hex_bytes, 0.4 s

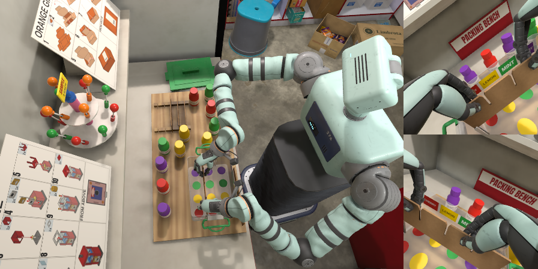R 22 967 305, 1 92 -39, -99 -3 -10, 0, tips 13 34 104, 17 45 105, 3 45 105. L 32 968 191, -10 97 21, 99 8 10, 0, tips 12 -33 103, 18 -44 105, 3 -45 105. Base. Camera 1109, 1 90 44, 100 -1 0

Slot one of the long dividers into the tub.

7067F2A4E800800800FF880080080080080080080080080077E82BA6E800800800FE7800800800800800800800800800800800800
